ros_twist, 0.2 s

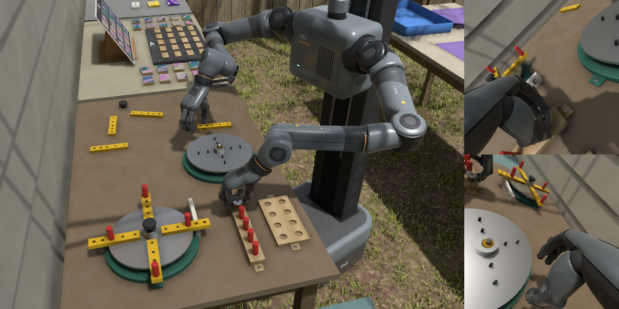R 548 -121 101, 1 0 -100, 96 29 1, 54, tips 17 11 123, 27 81 125, 6 82 124, -13 40 67. L 630 224 47, -1 1 -100, -82 57 1, 23, tips 16 -26 124, 25 -66 125, 6 -65 124, -13 -40 62. Base. Camera 1182 963 871, -48 -66 -58, -81 59 0

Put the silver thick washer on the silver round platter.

right_twist: {linear: {x: 0.055, y: -0.255, z: 0.002}, angular: {x: 0.01, y: 0.00, z: -0.30}}
right_gripper: {position: 0.054}
right_thumb: {thumb_x: 0.000, thumb_y: 0.006, thumb_z: 0.000}
right_index: {index_x: 0.000, index_y: 0.000, index_z: 0.000}
right_middle: {middle_x: 0.000, middle_y: 0.000, middle_z: 0.000}
right_ring: {ring_x: 0.000, ring_y: 0.000, ring_z: 0.000}
left_twist: {linear: {x: -0.008, y: -0.017, z: 0.122}, angular: {x: 0.00, y: 0.00, z: 0.00}}
left_gripper: {position: 0.008}
left_thumb: {thumb_x: 0.000, thumb_y: 0.000, thumb_z: 0.000}
left_index: {index_x: 0.000, index_y: 0.000, index_z: 0.000}
left_middle: {middle_x: 0.000, middle_y: 0.000, middle_z: 0.000}
left_ring: {ring_x: 0.000, ring_y: 0.000, ring_z: -0.007}
cmd_vel: {linear: {x: 0.000, y: 0.000}, angular: {z: 0.00}}
